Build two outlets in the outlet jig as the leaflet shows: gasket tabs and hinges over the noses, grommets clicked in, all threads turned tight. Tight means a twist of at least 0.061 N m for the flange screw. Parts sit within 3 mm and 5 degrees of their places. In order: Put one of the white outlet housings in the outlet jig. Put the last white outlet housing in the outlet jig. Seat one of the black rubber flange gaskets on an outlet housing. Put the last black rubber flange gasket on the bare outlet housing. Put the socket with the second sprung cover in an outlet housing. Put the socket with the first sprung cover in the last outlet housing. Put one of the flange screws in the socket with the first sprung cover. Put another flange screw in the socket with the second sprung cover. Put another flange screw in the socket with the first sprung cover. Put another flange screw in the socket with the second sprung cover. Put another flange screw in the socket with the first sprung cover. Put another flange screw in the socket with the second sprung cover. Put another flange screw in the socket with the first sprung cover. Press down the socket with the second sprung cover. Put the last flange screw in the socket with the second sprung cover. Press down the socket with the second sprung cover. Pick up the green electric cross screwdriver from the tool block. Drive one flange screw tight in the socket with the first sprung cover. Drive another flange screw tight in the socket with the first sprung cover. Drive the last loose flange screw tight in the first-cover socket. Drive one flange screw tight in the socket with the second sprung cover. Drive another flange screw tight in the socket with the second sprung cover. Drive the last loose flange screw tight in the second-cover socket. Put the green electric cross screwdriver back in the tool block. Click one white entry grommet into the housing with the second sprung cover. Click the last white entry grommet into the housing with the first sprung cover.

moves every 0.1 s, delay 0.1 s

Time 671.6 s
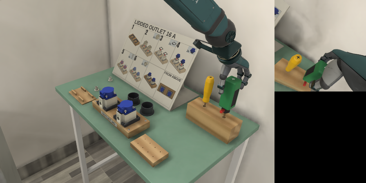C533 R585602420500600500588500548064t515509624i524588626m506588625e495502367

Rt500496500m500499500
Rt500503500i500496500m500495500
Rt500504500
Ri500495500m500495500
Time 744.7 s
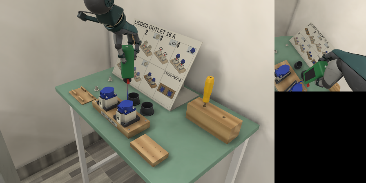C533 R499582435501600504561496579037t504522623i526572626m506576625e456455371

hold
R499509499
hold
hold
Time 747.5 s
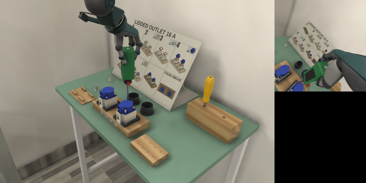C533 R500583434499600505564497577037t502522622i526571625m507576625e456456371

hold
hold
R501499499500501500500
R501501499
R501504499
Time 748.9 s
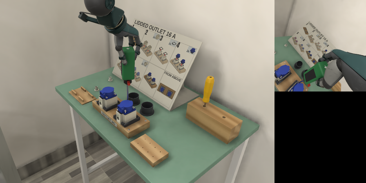C533 R499583434499600505564497577036t501522622i526571625m507576625e456456371

Rt516538487
hold
R502499498
hold
R502499498
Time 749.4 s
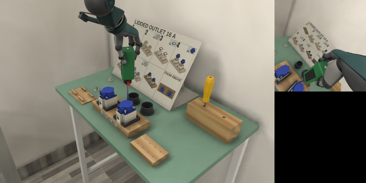C533 R499583434499600505564497577037t502522622i526571625m507576625e456456371

hold
hold
R498499501498497498500
R495499503497493497500
R495499503497494497500
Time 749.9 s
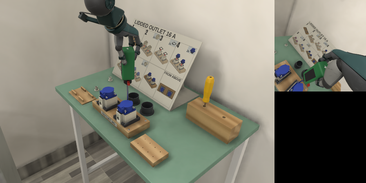C533 R499583434500600504562497578037t503522623i526571625m507576625e456456371

R497498502498496498500
R498498501499498499500
R499497501499498499500
R499497501
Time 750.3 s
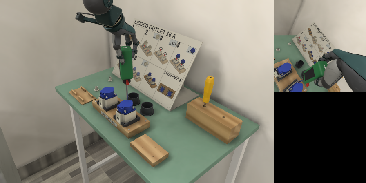C533 R498582435503600501557497582038t505521623i526572625m506576625e455456371

R500496500
R501496499501502501500
R503496498502504501500
R503496498502503501500
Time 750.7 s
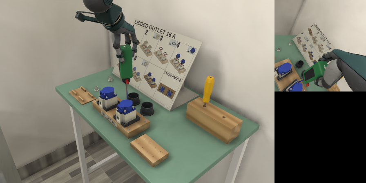C533 R498581435503600500557498582038t506521623i526572625m506576625e455455371

R501497499
hold
Rt511539486m500483494
hold
R499502501499498499500
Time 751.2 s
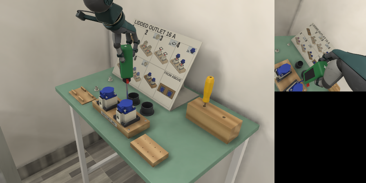C533 R498581435502600502559497581037t505521623i526572625m507576625e455455370

R496505502499496498500
R496503502499496498500
R497500501499497498500
R497498501499498499500
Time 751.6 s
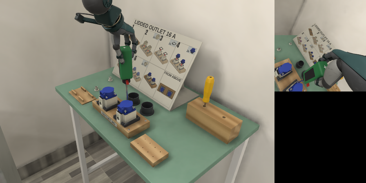C533 R497582436504600500555497584037t505521623i526572625m507576625e455456372

R498498501499498499500
R499497501
R500496500t510538487i495477493
R501496498501502501500
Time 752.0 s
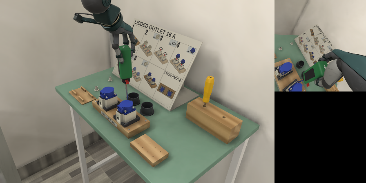C533 R497582436506600499552497585037t505521623i526572625m507576625e455455372

R503496497502504502500
hold
hold
R500499500500500500500
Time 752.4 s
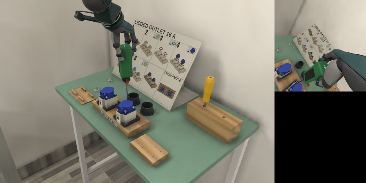C533 R497581436504600501555497583037t504521623i526572626m507576625e455455371

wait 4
R499498501t509538487m501483495
hold
hold
hold
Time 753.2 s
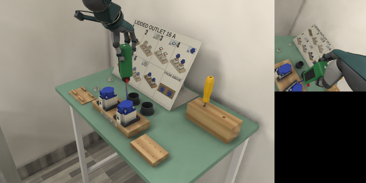C533 R497581436504600501555497583037t502522623i526572625m508576625e454455371

R502492498501502501500
R504485495502505502500
R502485486502506502500
R500489477501505501500
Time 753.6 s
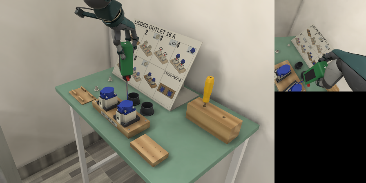C533 R498578435502600502558497581037t501522622i526571625m508576625e454453369

R499494474500504501500t513537487
R499498475500504501500
R499499479500503500500
R499500484500502500500
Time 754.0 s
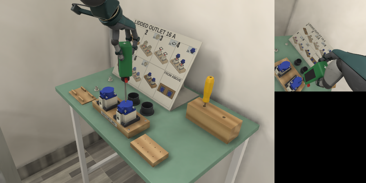C533 R498575425501600503564497577037t502522622i526571625m508576625e452449363

R499501491
R500504497
R501506499
R501506500t514538487i494477492
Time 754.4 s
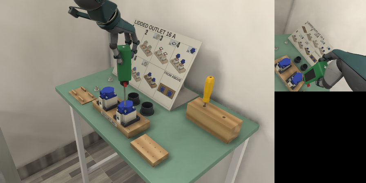C533 R497576421501600503566497575037t502522622i526571625m508576625e452448361

R500504501
R500504501
hold
hold
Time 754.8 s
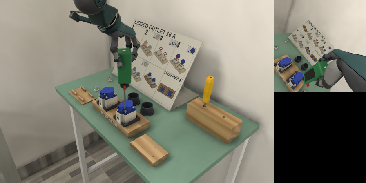C533 R498579421501600503566497575038t504521623i525572625m508576625e454450363

hold
hold
R500501501500499499500
R500503501499498499500
R499504500
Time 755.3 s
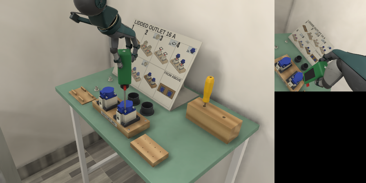C533 R498579421502600503565496576038t504521623i525572625m507576625e454450364

R499504500
R500506500
R500508500
R499509499500500500500
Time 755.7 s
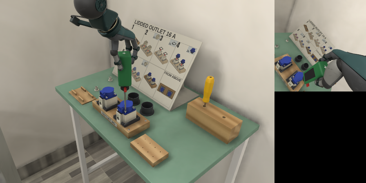C533 R498581422502600503564496577038t504521623i525572625m507576625e455451365

hold
Rt515538487i497478494m498481494
hold
R499508500
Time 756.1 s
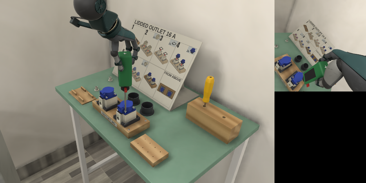C533 R498581421503600503564495577037t503522623i525572625m507576625e455452365

R499508500
hold
hold
R499508499t511538486
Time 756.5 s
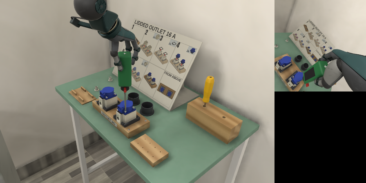C533 R498582421503600503564496577037t506522623i526572626m506576625e455452365

hold
hold
R500508499500501501500t510538487
R500508499500502501500
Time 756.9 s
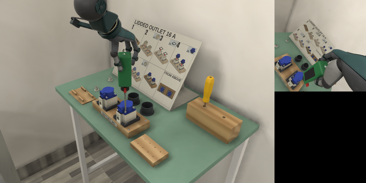C533 R498582421503600503564496577037t506522623i526572626m506576625e456452365

R500508499
R500507499500501501500
R500507498500502501500
R500507498
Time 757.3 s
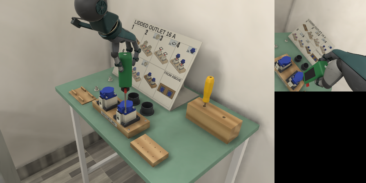C533 R498582421502600504566496575037t505522623i526572626m506576625e456452366

R500507498500501501500t510537487i495477493m501482494
R501507499500502501500
hold
R500503498500501501500
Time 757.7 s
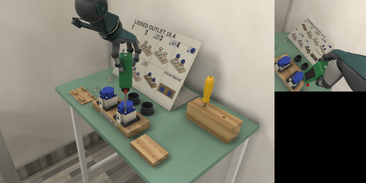C533 R499583421501600504567496574037t504522623i526572626m507576625e456452366

R499500498
R500499499
R500499499
hold
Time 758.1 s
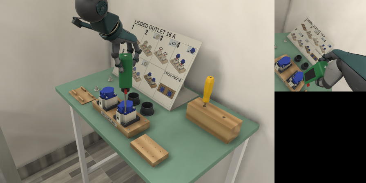C533 R498583421500600504568497573037t503522622i526572626m507576625e456452365

hold
hold
hold
hold
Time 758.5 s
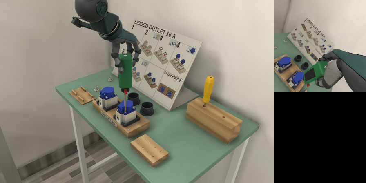C533 R498583421500600504568497573037t503522622i526572626m507576625e456452365

R501499499
hold
hold
R501503499
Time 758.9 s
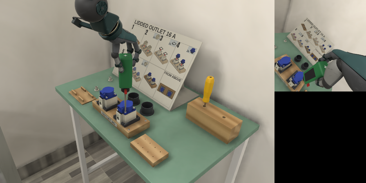C533 R498583421500600504568497573037t503522622i526572626m507576625e456452365

R501506499
hold
hold
R500502499
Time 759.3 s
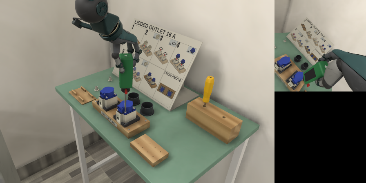C533 R499583421501600505568496573036t502523622i526572625m507576625e456452366

R500499499
R500499499
Rt515537488
hold
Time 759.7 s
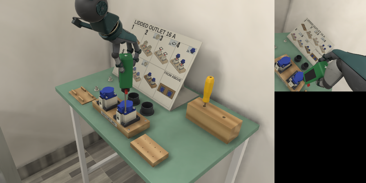C533 R498583421500600505568496573036t501523622i526571625m507576625e456452365

hold
R496499503497493497500
R491499507494487494500
R492499506495489495500
R495499503498495497500
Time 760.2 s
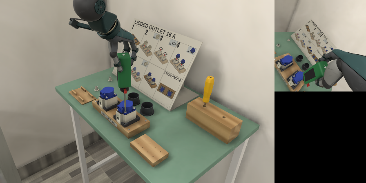C533 R496583422505600501560497580037t503522623i526572625m507576625e455452366

R498498501499498499500
R499497501499498499500
R499497501
R499497500500500500500i494477492m500483494
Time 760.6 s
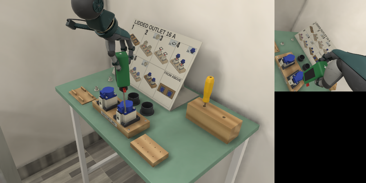C533 R495582423508600499554497584037t504522623i526572625m507576625e454452366

R501496499501502501500
R503496498502504502500
hold
hold
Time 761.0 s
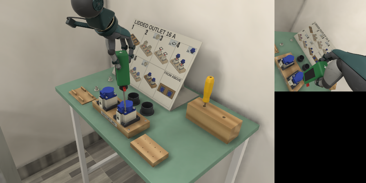C533 R496581423506600500557497582038t504521623i525572625m507576625e454451365

R501499500
hold
R501497499
R502490497502503501500
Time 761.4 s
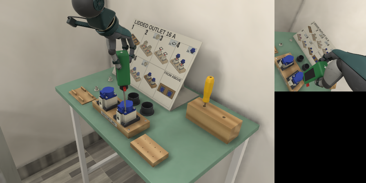C533 R496581423506600500557497582038t504521623i525572625m507576625e454451365

R502484496503506503500
R496485504502503503500
R488491513501499502500
R487496517501497501500
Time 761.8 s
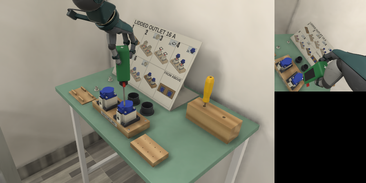C533 R496576423503600502562496579038t504521623i525572625m507576625e451448362

R489499515500496500500
R493501508
R497503502
R499505500t510538487
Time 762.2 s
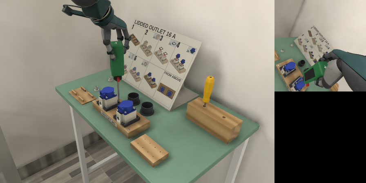C533 R491576428502600503558497581038t504521623i525572625m507576625e450449364

R500506500
R500505500
R501504500
R501502500
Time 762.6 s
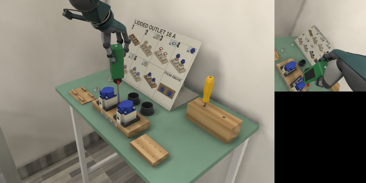C533 R491578429502600503558497581037t503522623i525572625m507576625e451450366

hold
hold
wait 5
R499500500
R499502500
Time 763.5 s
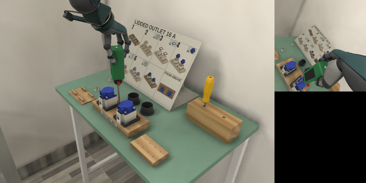C533 R491579429502600503558497581037t503522623i525572625m507576625e451451367

R500504500
R500505500
R500506500
R500508499
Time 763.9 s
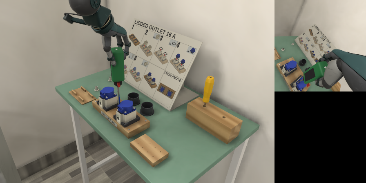C533 R491581429502600503558496581037t503522623i525572625m507576625e452452368

R500508499
R499508500
hold
hold
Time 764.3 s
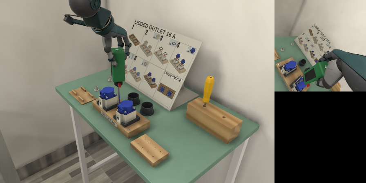C533 R491582429503600504558496581037t501522622i525571625m507576625e453452369

R499508499
hold
hold
hold
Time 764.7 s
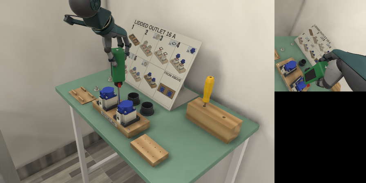C533 R491582429503600503558496581037t501522622i525571625m507576625e453452369

hold
R499508499500501501500
hold
R500507498
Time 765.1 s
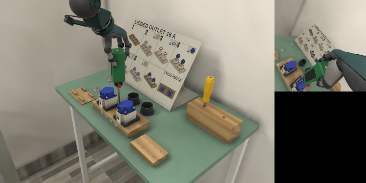C533 R491582429503600504558495581037t501522622i525571625m507576625e453453369

R500507498500501501500
R500507499
R500507499500501501500
R500507499500502501500t515538487m500483495
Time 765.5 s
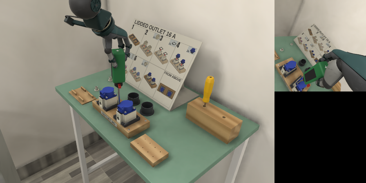C533 R492582429502600504559495580037t501522622i525571625m507576625e453453369

R500507498
R500507498500501501500
R500507499500502501500
R500506499
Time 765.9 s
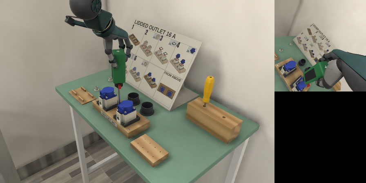C533 R492583428501600505561495579037t501522622i525571625m507576625e454453369

R500502499
R499499500
R499498500
hold
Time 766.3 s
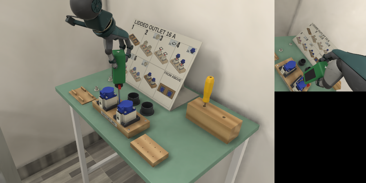C533 R492583428500600505562496578037t502522622i525572625m507576625e453453368

hold
R501502500
R500505500
R500505499
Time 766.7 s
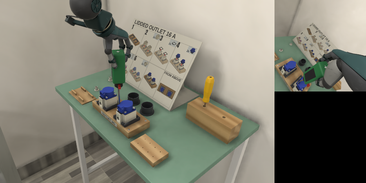C533 R492583428501600505562496579037t502522622i525572625m507576625e454453369

hold
R500502499
R500499499
R500498500500501501500
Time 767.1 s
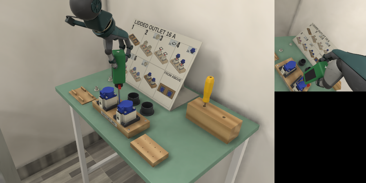C533 R492583428501600505562496579037t501522622i525572625m507576625e454453369

hold
hold
hold
Rt516538487i495476493
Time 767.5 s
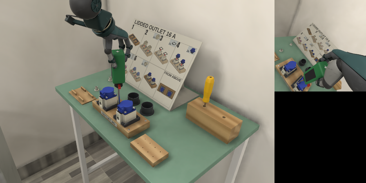C533 R492583428500600505562496578037t501522622i525572625m507576625e453453368

hold
R502499498
hold
hold
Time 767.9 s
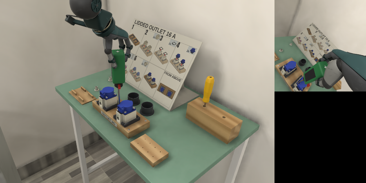C533 R492583428500600505562496578037t502522623i525572626m507576625e453453368

hold
R497499502498495497500
R494499504496491495500
R495499504497493496500
R497498502498496498500
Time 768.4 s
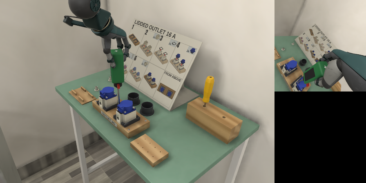C533 R491582429503600502556496583038t505521623i525573626m506576625e453452369

R498498501499497499500
R498497501500498499500t509539486m501483495
R498497501500499499500
R499496500
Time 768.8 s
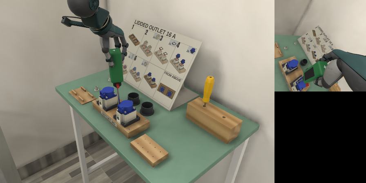C533 R490582430506600501552496586038t507521623i524573626m506576625e452452369

R502496499501502501500
R504496498501504502500
Rt509538487i496475492
hold
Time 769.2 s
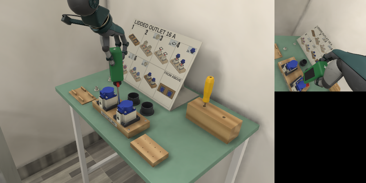C533 R490581429505600501554496584038t505521623i524573626m506576625e452452368

hold
hold
hold
R499499500
hold
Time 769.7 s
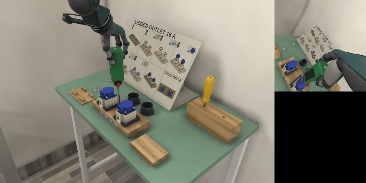C533 R490581429504600501554497584038t504522623i525572626m507576625e452452368

Rt509538487m501483495
hold
hold
R502491499501502501500
R505484497502505502500
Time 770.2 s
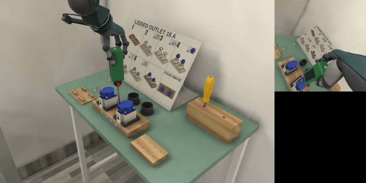C533 R490581429504600501554497584037t502522622i525572626m507576626e452452368

R513485495501506502500
R522490496501506501500
R526495498500506500500
R525498497500505500500
